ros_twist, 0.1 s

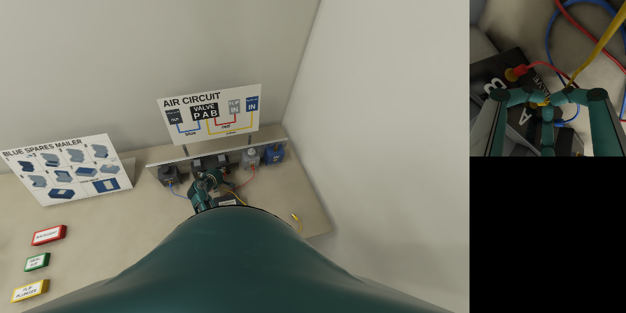R 492 105 842, 43 10 -90, -63 75 -22, 11, tips 0 -14 138, 11 7 132, -13 7 139. Base. Camera 100 -1 1672, 53 0 -85, -1 -100 0

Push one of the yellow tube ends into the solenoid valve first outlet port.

twist: {linear: {x: -0.011, y: -0.005, z: 0.037}, angular: {x: 0.00, y: 0.00, z: 0.00}}
gripper: {position: 0.016}
thumb: {thumb_x: 0.000, thumb_y: -0.056, thumb_z: 0.021}
index: {index_x: 0.029, index_y: 0.020, index_z: 0.016}
middle: {middle_x: -0.060, middle_y: 0.035, middle_z: 0.021}
cmd_vel: {linear: {x: 0.000, y: 0.000}, angular: {z: 0.00}}
